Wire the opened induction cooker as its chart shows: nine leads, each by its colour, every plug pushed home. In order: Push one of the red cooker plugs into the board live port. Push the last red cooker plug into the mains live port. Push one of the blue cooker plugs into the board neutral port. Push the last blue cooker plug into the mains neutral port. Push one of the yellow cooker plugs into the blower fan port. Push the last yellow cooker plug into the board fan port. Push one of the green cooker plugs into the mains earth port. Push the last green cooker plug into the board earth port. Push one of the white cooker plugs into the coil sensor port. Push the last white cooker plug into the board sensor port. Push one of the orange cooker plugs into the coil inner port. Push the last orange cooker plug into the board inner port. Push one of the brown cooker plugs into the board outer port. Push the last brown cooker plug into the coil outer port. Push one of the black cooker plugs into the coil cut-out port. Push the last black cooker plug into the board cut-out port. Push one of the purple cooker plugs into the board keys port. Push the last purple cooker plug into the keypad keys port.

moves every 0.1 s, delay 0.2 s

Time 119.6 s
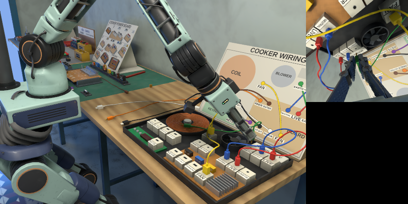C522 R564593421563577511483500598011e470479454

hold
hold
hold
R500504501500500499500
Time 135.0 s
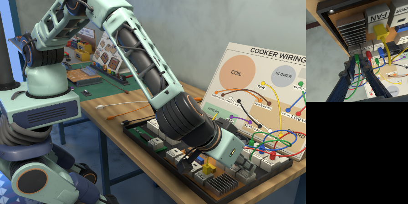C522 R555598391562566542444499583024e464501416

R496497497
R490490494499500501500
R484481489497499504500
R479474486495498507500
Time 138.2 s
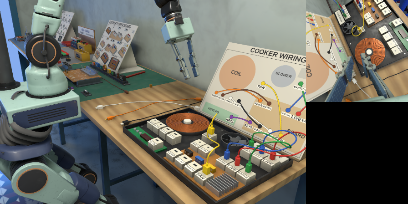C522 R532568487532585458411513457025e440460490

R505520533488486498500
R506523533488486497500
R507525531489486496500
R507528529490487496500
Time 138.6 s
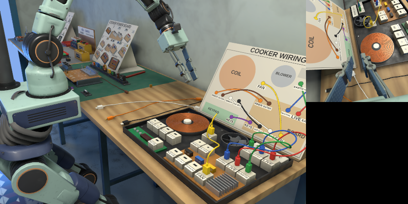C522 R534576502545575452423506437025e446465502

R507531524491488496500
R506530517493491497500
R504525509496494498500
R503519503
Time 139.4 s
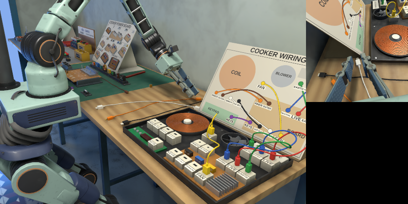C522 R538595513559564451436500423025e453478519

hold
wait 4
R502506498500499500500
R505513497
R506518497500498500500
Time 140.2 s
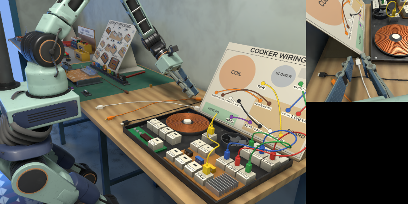C522 R538595513559565451436500423025e453479519

R505519498
R503519498
R502516499500499499500
R501511500
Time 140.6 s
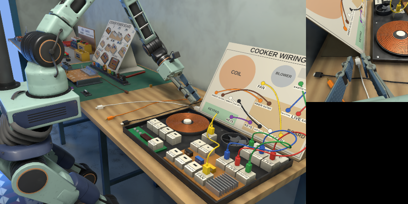C522 R540603512560565452438500422025e457484523

R500507500
hold
R500501500
hold
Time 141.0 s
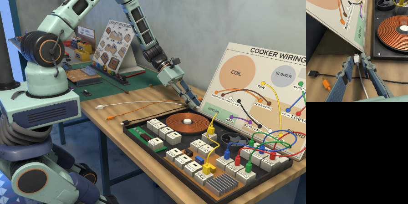C522 R540607512561564453438500421025e458486525

hold
R500500500500500501475
hold
R500500500500500500500
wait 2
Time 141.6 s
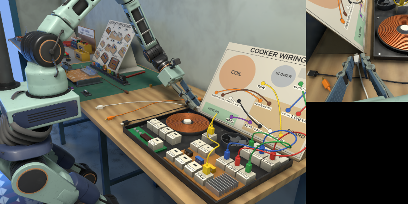C522 R540607512560565453438500421016e458486524

hold
R496496502500501500500
R490490505502502501500
R486481506504504501500
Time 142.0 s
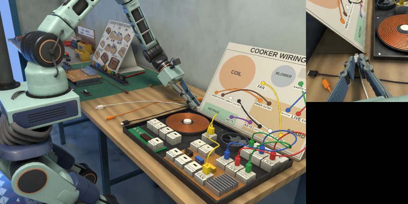C522 R540607512560565453438500421015e458486524

R485472503507508502500
R486466499510511503500
R487462494513512503500
R489461492514513502500
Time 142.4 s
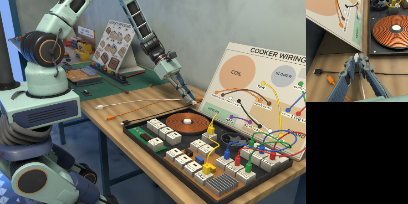C522 R534597514555569453432505427015e452476516

R491461491514513502500
R493464490513513502500
R493468489513513502500
R493472490513514502500
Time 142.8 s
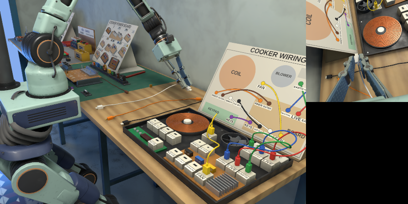C522 R530581510545580460420516443015e444464501

R493477490513514502500
R493483490513513502500
R493490490513513503500
R494496489513513504500
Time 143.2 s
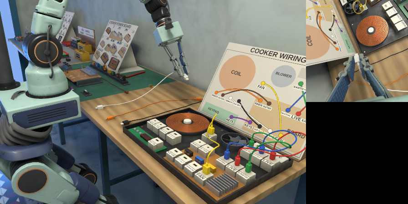C522 R527569506535588468410523464015e437459491

R495502489513513504500
R495505488513513503500
R496507485513513503500
R496508481514513503500
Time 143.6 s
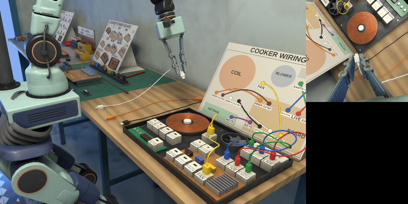C522 R524568501525595480403523487015e436458486

R496509478514512502500
R496510475514512502500
R497511472514512501500
R497512470514512500500
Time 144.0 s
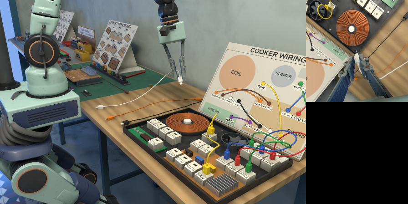C522 R522572493519598496402519511015e436457480

R494513469514512500500
R492512470514512500500
R491512471513513499500
R490512472512513498500
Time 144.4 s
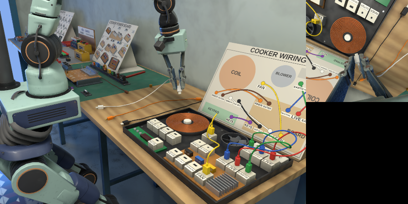C522 R520578480519597514406514532015e436457473

R488512473512513497500
R487511474512514497500
R486511475511514496500
R486512475511514496500
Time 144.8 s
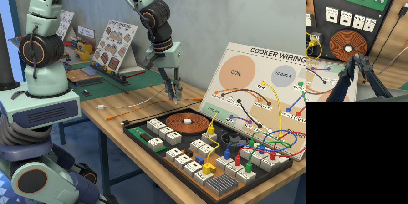C522 R516583468526592528415509552015e436457466

R486512475510514495500
R486512476510514495500
R488512478509513495500
R491510481507512495500
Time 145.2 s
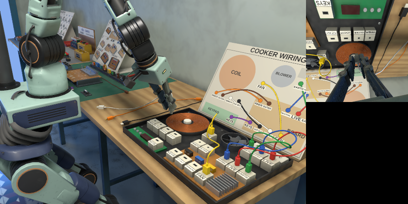C522 R510588457539585535429504570015e436458459

R494509484505510496500
R497507488504507497500
R500506492503505498500
R501504496
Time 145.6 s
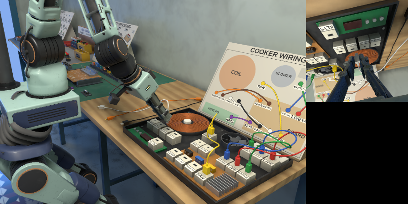C522 R506592449551578536441500581015e439461452

R501502499500501500500
hold
hold
R500502500501500500500
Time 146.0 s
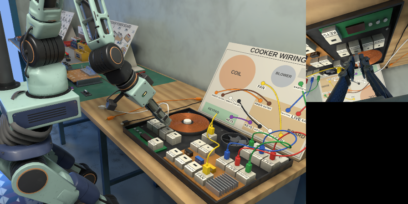C522 R506593448553577536444499583015e440461451

R500505501
R500506501
R500505501
R500504500
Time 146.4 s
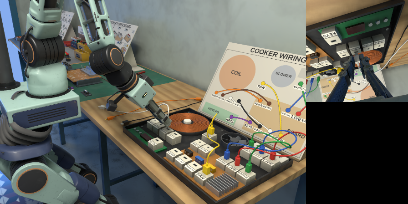C522 R507595448553577537444499583015e441462449

R500505499
R500507499
R500509499
R500511500
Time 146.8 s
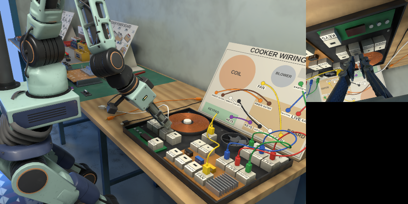C522 R507596448553576537444499583015e443463448

R500512500
R500509500
R500508500
R500504500
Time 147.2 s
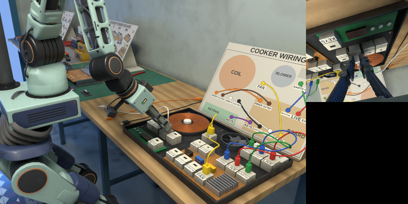C522 R507598448554575537444499583015e444464446

R500499500
hold
R499499499
R499499499
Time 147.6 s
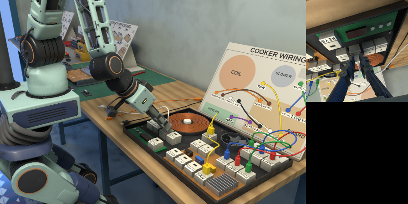C522 R507598448553576537444499583015e443464447

hold
R499499499500500500510
hold
hold
hold
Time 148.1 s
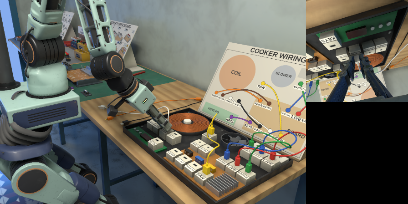C522 R507598448553576537444499583018e443464447

R499499500
R495492497499500502500
R490484493498500503500
R485476490
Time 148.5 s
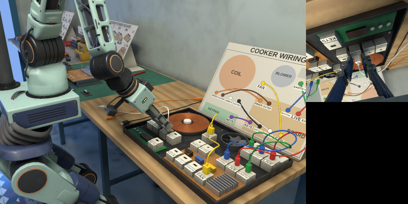C522 R506597448553577537444498583025e442463449

R481471489500501501500
R478474488501501505500
R477481489501500511500
R481493492500499516500
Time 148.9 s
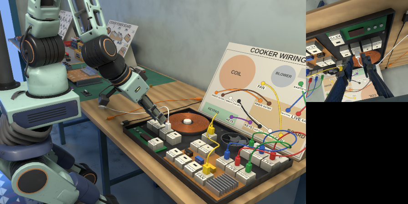C522 R499586443551579535445498584025e430457456

R486503496498499518500
R489509500498500519500
R490509503498500519500
R490508508497501518500
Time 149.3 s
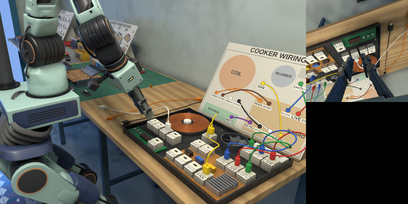C522 R491584440531589534447487584025e430456459

R490507513497503517500
R489506519497506517500
R489505524497508517500
R489503529497509515500
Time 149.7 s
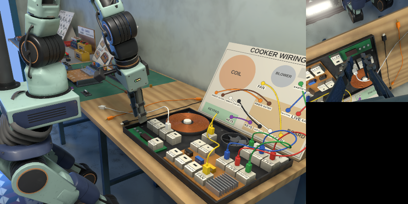C522 R487587444507595529454477586025e434457462

R490502531498510514500
R490500534498512514500
R490500537499513514500
R489499538498513513500
